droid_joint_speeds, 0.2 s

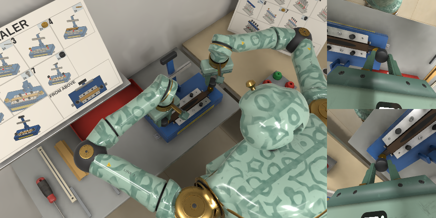R joints 99 38 -82 112 -129 120 -126, 456 -146 113, 1 0 -100, 36 93 0, 34. L joints 102 35 -84 118 -125 117 -129, 418 112 115, 0 0 -100, -11 99 0, 34. Torso joints 268. Base. Camera 1 392 1096, 41 -27 -87, -55 -83 1

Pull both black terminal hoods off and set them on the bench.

[-0.14, 0.20, 0.02, -0.15, -0.12, -0.04, 0.47, 0.78, -0.12, 0.52, -0.11, 0.44, -0.08, -0.13, -0.02, 0.78, 0.000, 0.000, 0.000, 0.00]
